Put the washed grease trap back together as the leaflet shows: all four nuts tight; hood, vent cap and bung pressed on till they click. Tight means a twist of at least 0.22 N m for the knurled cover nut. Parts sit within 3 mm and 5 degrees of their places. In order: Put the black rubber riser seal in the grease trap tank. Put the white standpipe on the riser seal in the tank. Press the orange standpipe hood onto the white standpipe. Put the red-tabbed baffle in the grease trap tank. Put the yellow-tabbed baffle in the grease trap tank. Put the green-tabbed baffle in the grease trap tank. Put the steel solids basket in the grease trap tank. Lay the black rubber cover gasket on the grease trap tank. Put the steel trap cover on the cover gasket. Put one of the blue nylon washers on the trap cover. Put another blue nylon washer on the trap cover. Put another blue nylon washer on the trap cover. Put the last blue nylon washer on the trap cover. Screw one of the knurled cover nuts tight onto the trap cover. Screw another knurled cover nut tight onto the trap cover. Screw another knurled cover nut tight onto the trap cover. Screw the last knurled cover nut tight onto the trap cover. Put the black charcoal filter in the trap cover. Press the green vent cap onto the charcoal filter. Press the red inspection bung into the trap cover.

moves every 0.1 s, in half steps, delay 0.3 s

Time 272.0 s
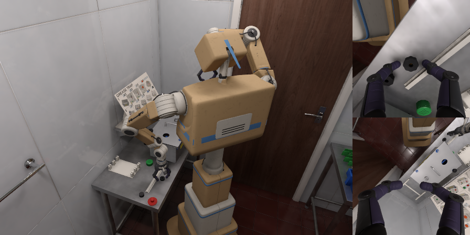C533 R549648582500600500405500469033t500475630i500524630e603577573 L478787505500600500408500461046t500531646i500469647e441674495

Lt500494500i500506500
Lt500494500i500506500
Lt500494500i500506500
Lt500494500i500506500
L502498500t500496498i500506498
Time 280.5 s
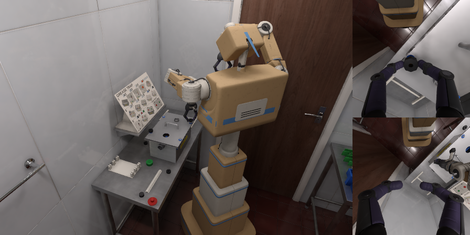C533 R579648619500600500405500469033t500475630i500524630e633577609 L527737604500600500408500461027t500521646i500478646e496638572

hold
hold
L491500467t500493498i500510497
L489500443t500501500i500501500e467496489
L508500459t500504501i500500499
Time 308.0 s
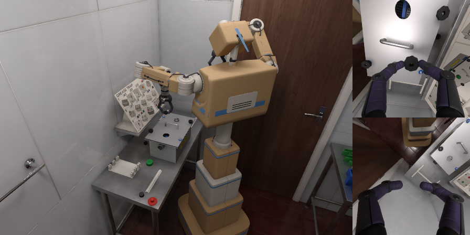C533 R573648638500600500405500469033t500475630i500524630e626577629 L481716598501600500401501512027t500523646i500479646e451622562

L492512539500464502500
L489506535502464502500
L483500529502464500500
L482494522500464500500
L480492520500464502500
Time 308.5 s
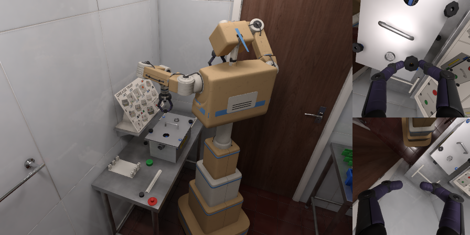C533 R572648638500600500405500469033t500475630i500524630e626577629 L479718608500600499401500485027t500523646i500479646e455625567

L480492522502464502500
L482492522502464500500
L484492519500464500500e511492513
L486494519500464502500e516484520
L490494521502464502500
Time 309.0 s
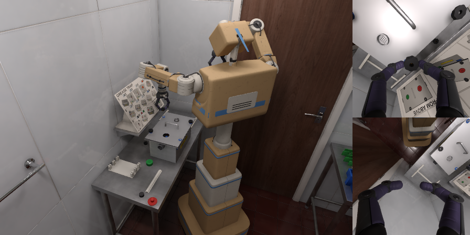C533 R573648638500600500405500469033t500475630i500524630e626577629 L474717614500600500412500453027t500523646i500479646e456625569

L498496520502464500500
L504502518500464500500
L512504519500464500500
L518506518500464502500
L523512516502464502500
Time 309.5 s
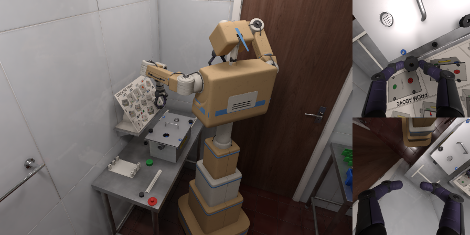C533 R573648638500600500405500469033t500475630i500524630e626577629 L471717620500600500432500427027t500523646i500479646e460625573

L523518516502466500500
L517522512500476500500
L511520507500484500500
L506512501
hold
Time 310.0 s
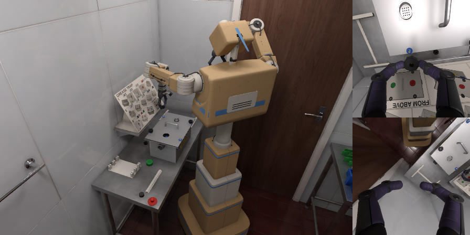C533 R573648638500600500405500469033t500475630i500524630e626577629 L475721625500600500459500409027t500523646i500479646e464629578

hold
hold
L502514496
L500532496
L500544496
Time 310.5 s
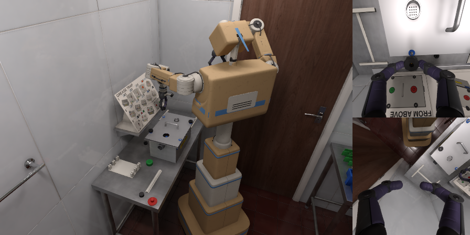C533 R573648638500600500405500469033t500475630i500524630e626577629 L475723626500600500462500407027t500523646i500479646e465631578

L500540498
L500532498
L502520496
L502516496
L502516498
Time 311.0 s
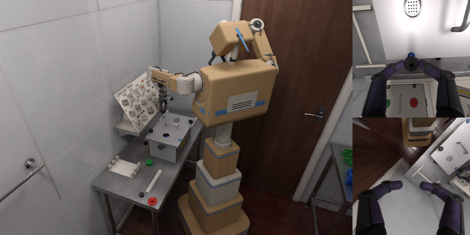C533 R573648638500600500405500469033t500475630i500524630e626577629 L475733626500600499462500407027t500523646i500479646e467637579

L502514498
L502512498
L502506496
hold
hold
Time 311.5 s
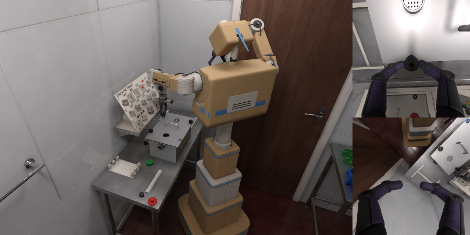C533 R573648638500600500405500469033t500475630i500524630e626577629 L475738626500600500462500407027t500523646i500479646e468640580

L512500481505498514500t500490497i500514496
L521502464511498529500t500496499i500505499e487496491
L531502453513500533500t500502500i500501500
L528500456513500535500t500507501i500500499
L520498496513500535500i500500499
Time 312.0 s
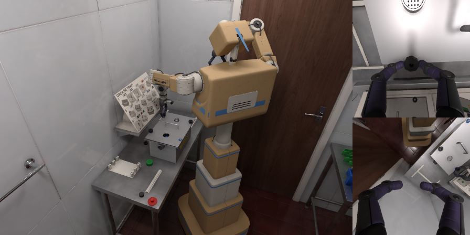C533 R572648639500600500405500469033t500475630i500524630e626577629 L476738624490599504463500407027t500519645i500476647e467640578

L512500539515500536500
L482500563515500536500i500498500
L454498558513500533500
L450496515510500521500t500499500
L473496471t500493499
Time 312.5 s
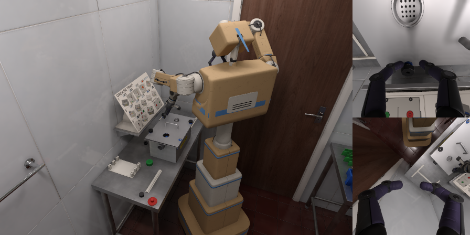C533 R573648638500600500405500469033t500475630i500524630e626577629 L480739625463592515463500407034t500526646i500476646e477643585

L520496438502500502500t500496499e487500493
L560498437t500499500e519500512
L560498477e546496526
L530496527i500510499e544494524
L480496560i500503500e519500510
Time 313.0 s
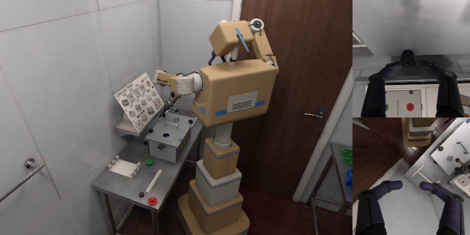C533 R572648638500600500405500469033t500475630i500524630e626577629 L475739623453586520463501407043t500526646i500466648e478644585

L444498559
L442498517t500499500
L470498473t500492499
L522496438e481496490
L562494435t500499500e513500507
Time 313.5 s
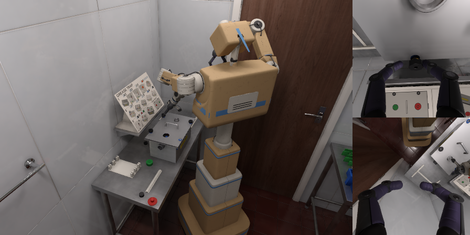C533 R573648638500600500405500469033t500475630i500524630e626577629 L474739630452586518464499407041t500532647i500474647e480643587

L561496475
L528498527t500501500i500509498
L480498560i500503499
L446498559
L444496517
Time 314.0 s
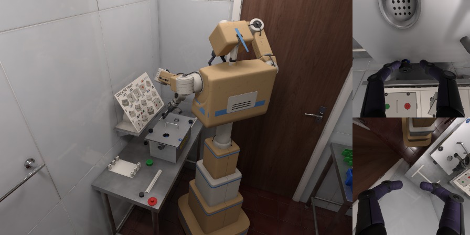C533 R573648638500600500405500469033t500475630i500524630e626577629 L480739622452586520463500407037t500526646i500472647e482643588

L468498473t500492499
L520498436t500495499
L560496433t500499500e512506505
L560496477
L528496527i500509499
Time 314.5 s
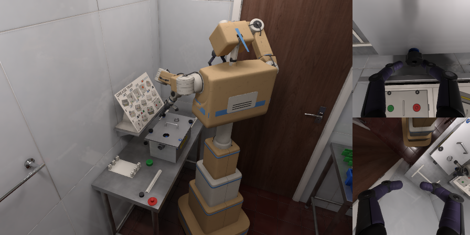C533 R572648639500600500405500469033t500475630i500524630e626577629 L471739626452586519463500407036t500527646i500474646e477643585

L482498561
L446498559i500501500
L444496517
L471498471t500492499
L520498436t500495499
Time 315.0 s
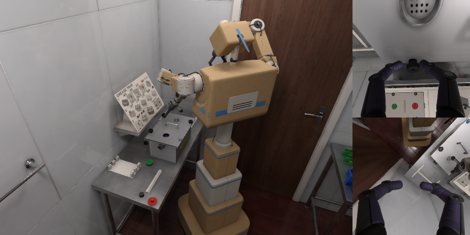C533 R573648638500600500405500469033t500475630i500524630e626577629 L477739627452586518464499407041t500532647i500474647e482643588

L560496433t500499499e508506503
L560496477e535506517
L527496529t500501500i500510498e538500520
L480498560i500504500e517504508
L446498559i500501500
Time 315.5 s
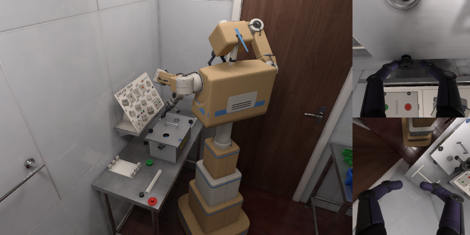C533 R572648638500600500405500469033t500475630i500524630e626577629 L479739620453586519463500407041t500526646i500468647e480643587

L444498515
L468498473t500492499
L520496438e481496490
L562494435t500499500e513502507
L563496476
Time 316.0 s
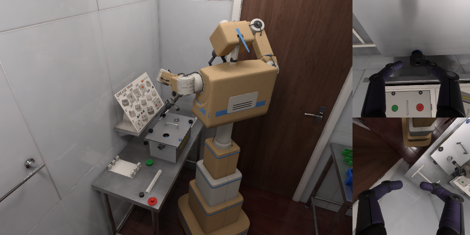C533 R572648639500600500405500469033t500475630i500524630e626577629 L471740627452586519463500407037t500528646i500474647e478643586

L530498525i500509498
L480498560
L444498559i500501500
L444496517
L471498471t500492499
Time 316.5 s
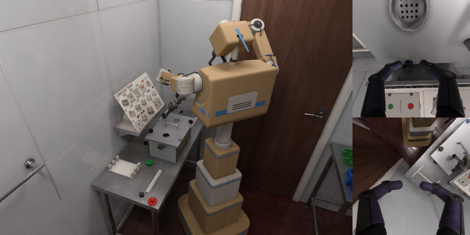C533 R573648638500600500405500469033t500475630i500524630e626577629 L480739625452586519463500407036t500527646i500474646e483644588

L522498438
L560496433t500499500e508506503
L560496477e535504517
L528496527i500509498
L480498560
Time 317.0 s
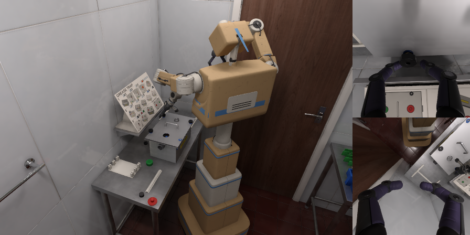C533 R572648638500600500405500469033t500475630i500524630e626577629 L477740621453586520463501407044t500526646i500466648e478643586

L446498559i500501500
L444496517t500499500
L470498473t500492499
L520498438t500495499
L560496433t500499500e512506505
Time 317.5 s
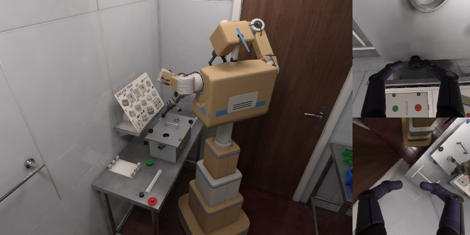C533 R573648638500600500405500469033t500475630i500524630e626577629 L474739630452586518464499407042t500533647i500474646e481643587

L561496475
L530496527t500501500i500509498
L480498560
L444498557i500501500
L444496515
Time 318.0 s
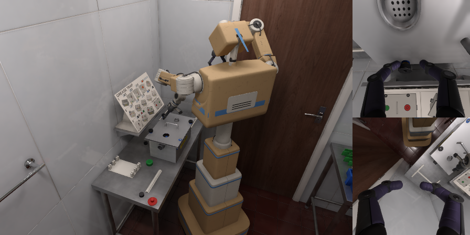C533 R573648638500600500405500469033t500475630i500524630e626577629 L480740622452586520463500407038t500526646i500472647e482644588

L471498471t500492499
L520498438t500495499
L558496437t500499500e508506503
L540496478e519502510
L498496524i500510498
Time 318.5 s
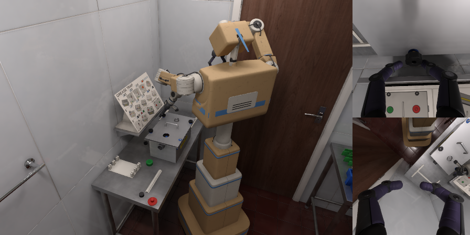C533 R572648639500600500405500469033t500475630i500524630e626577629 L473740624452586519463500407039t500526646i500471647e477643585

L481496534i500507498
L489498515
Li500502500
Li500499501
hold
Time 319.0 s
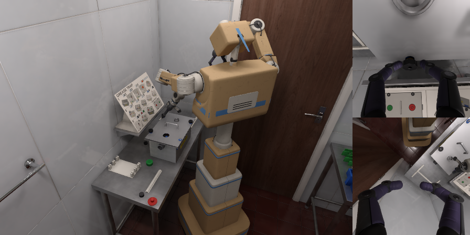C533 R573648638500600500405500469033t500475630i500524630e626577629 L476740625452586519463500407035t500526646i500475646e480643587

hold
L517496469i500499500
L531496451500502500500
L530498481
L513498531i500503499
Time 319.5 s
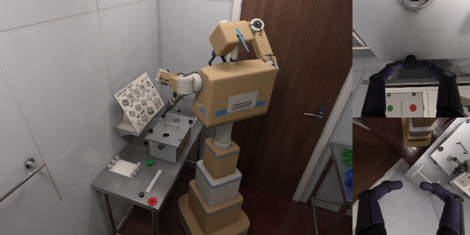C533 R573648638500600500405500469033t500475630i500524630e626577629 L476740625452586519463500407036t500526646i500474647e479643586

L478498560i500501500
L448496559
L446496517e479490492
L471496471t500492499e465488485
L520496436t500495499e481498490
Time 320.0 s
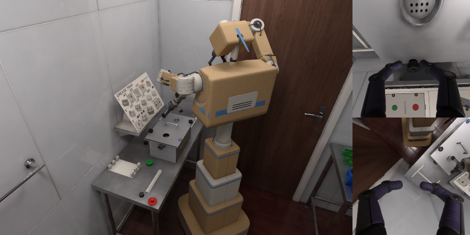C533 R573648638500600500405500469033t500475630i500524630e626577629 L477740628452586518463499407042t500532647i500474647e482644587

L560496435t500499500
L560498477
L527498529t500501500i500509498
L480498560
L446498557i500501500
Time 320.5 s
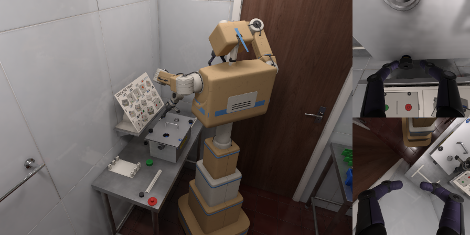C533 R572648638500600500405500469033t500475630i500524630e626577629 L479740620453586520462500408041t500526646i500469648e480644587

L444496517
L471496471t500492499
L522496438e485496493
L562494435t500499500
L560496477i500503499
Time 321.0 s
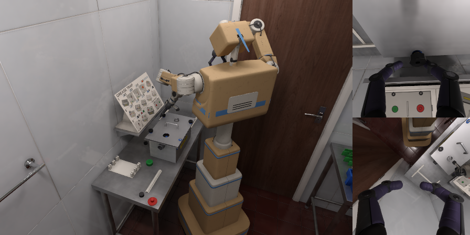C533 R572648639500600500405500469033t500475630i500524630e626577629 L471740627452586519462500407037t500528646i500474647e478643585

L528498527i500509498
L480498560i500503499
L446498557
L444496517
L471496471t500492499
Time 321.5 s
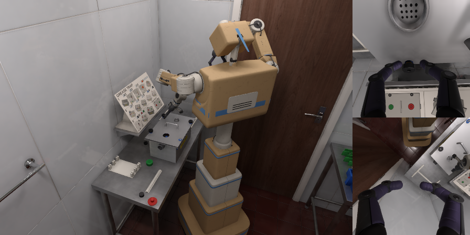C533 R573648638500600500405500469033t500475630i500524630e626577629 L480740625452586519462500407036t500527646i500474647e482644588

L522496438e483500490
L562496435e514508505
L560498477e533510515
L528496527t500501500i500509499e537506517
L479498558i500503500e519500510
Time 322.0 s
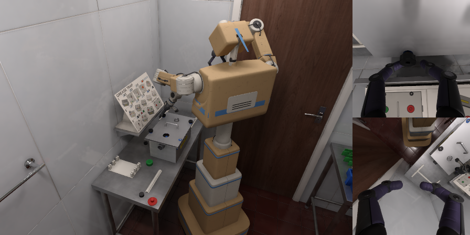C533 R572648638500600500405500469033t500475630i500524630e626577629 L475740623453586520462501407043t500526646i500467648e478643586

L444498559e500494502
L444496517
L473496471t500492499
L522496436
L560496433t500499500
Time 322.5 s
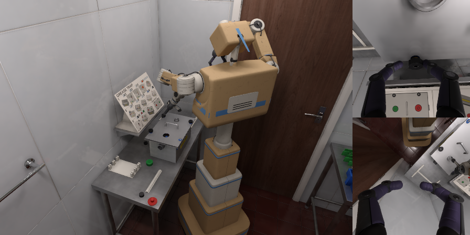C533 R573648638500600500405500469033t500475630i500524630e626577629 L474740630452586519463499407042t500533647i500474647e480643587

L558498477i500503499
L527498529i500509498
L482498561
L446498559i500501500
L444496515e479488492
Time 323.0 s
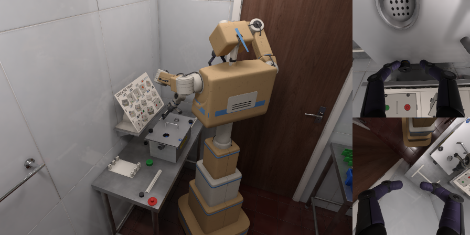C533 R573648638500600500405500469033t500475630i500524630e626577629 L480739622452586520462500407038t500527646i500472647e481644587

L468496473t500491498
L522496438t500495499
L560496433t500499500
L561496475
L527496529i500509498
